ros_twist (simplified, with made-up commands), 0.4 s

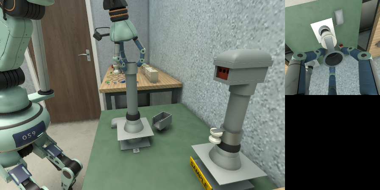R 571 144 352, 4 25 -97, 16 95 25, 51, tips 0 -32 145, 30 16 146, -30 16 146. Base. Camera 821 -310 418, -38 86 -35, 92 40 -2

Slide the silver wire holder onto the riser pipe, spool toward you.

twist: {linear: {x: 0.001, y: -0.001, z: -0.083}, angular: {x: 0.11, y: -0.03, z: 0.00}}
gripper: {position: 0.037}
thumb: {thumb_x: 0.000, thumb_y: -0.006, thumb_z: 0.003}
index: {index_x: 0.008, index_y: 0.006, index_z: 0.004}
middle: {middle_x: -0.011, middle_y: 0.004, middle_z: 0.005}
cmd_vel: {linear: {x: 0.000, y: 0.000}, angular: {z: 0.000}}
